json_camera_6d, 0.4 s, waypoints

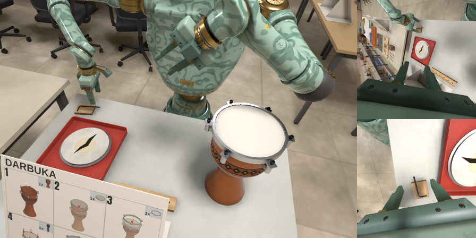R -358 -101 953, -5 69 72, -2 72 -69, 70. L -33 -145 579, -72 34 60, 65 63 43, 40. Base. Camera 732, 5 -69 -72
{"right": {"position": [-0.358, -0.101, 0.953], "rotation": [0.999, 0.047, 0.026, -0.016, 0.719, -0.694], "gripper": 0.070}, "left": {"position": [-0.033, -0.145, 0.579], "rotation": [0.233, -0.701, 0.674, 0.649, 0.628, 0.430], "gripper": 0.040}, "base": [0.000, 0.000, 0.000]}

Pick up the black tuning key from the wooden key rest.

{"right": {"position": [-0.368, -0.103, 0.962], "rotation": [0.998, 0.055, 0.029, -0.019, 0.720, -0.694], "gripper": 0.070}, "left": {"position": [-0.033, -0.143, 0.579], "rotation": [0.232, -0.702, 0.674, 0.649, 0.627, 0.430], "gripper": 0.040}, "base": [0.000, 0.000, 0.000]}
